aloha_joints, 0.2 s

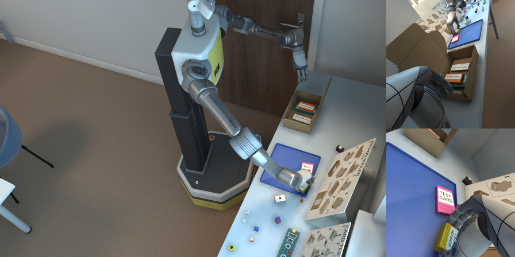R joints 69 57 -129 84 67 14 7, 618 -361 809, 8 -6 -99, 52 85 -1, 47, tips 13 19 134, 25 82 136, 6 83 136, -12 82 131. L joints 5 46 -15 119 64 -71 -28, 498 297 917, 0 0 -100, -49 87 0, 75, tips 11 -5 134, 25 -96 136, 7 -97 135, -11 -97 131. Torso joints 863. Base. Camera 620 -1324 2587, -29 54 -79, 94 29 -15
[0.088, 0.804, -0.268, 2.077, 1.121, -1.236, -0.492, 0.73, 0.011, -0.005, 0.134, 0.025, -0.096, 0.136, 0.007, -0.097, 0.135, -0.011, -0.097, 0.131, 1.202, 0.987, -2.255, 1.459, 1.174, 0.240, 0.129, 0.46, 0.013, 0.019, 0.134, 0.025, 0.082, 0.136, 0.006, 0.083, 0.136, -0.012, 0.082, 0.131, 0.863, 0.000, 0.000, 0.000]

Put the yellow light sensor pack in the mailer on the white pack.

[0.088, 0.803, -0.268, 2.077, 1.121, -1.236, -0.492, 0.73, 0.011, -0.006, 0.134, 0.025, -0.096, 0.136, 0.007, -0.097, 0.135, -0.011, -0.097, 0.131, 1.202, 0.986, -2.255, 1.458, 1.174, 0.240, 0.129, 0.31, 0.013, 0.026, 0.133, 0.024, 0.077, 0.136, 0.006, 0.081, 0.136, -0.012, 0.077, 0.131, 0.863, 0.000, 0.000, 0.000]
